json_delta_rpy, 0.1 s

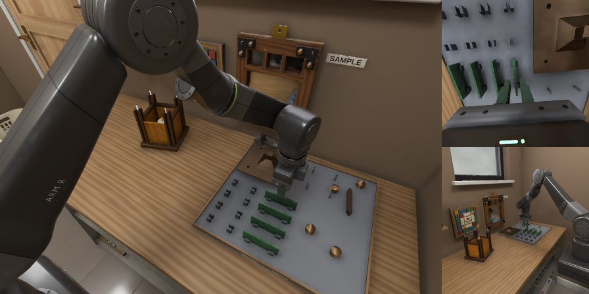R 617 -285 75, 0 0 -100, 100 -1 0, 20. Base. Camera 186 -351 596, 64 40 -66, 51 -86 -3

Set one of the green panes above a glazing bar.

{"arm": {"position": {"x": -0.7, "y": -0.3, "z": -9.6}}}
